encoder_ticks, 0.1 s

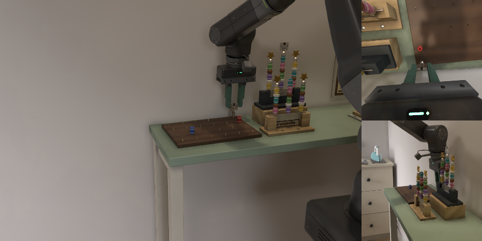R joints -26 37 82 -2 56 23, 568 167 902, 9 1 -100, -8 100 0, 28. Torso joints 387. Camera -578 574 1262, 93 -19 -33, -21 -98 -1
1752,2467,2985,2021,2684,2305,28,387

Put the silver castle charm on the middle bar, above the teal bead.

1752,2437,2959,2023,2740,2302,19,387
